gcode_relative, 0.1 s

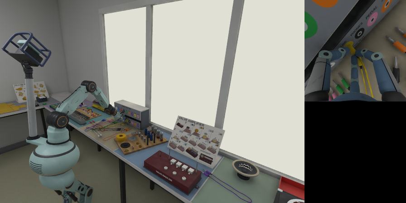R 640 -192 56, 55 -41 -72, -79 3 -62, 13, tips 0 -25 147, 8 4 144, -9 3 144. Base. Camera -872 -1080 857, 89 33 -31, 35 -94 2

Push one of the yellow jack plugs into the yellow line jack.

G91 G1 X-0.6 Y0.2 Z-0.4 A0.0 B0.0 C0.0 S0.0
M100 (index) -0.1 1.2 0.7
M100 (middle) -0.6 1.2 1.0
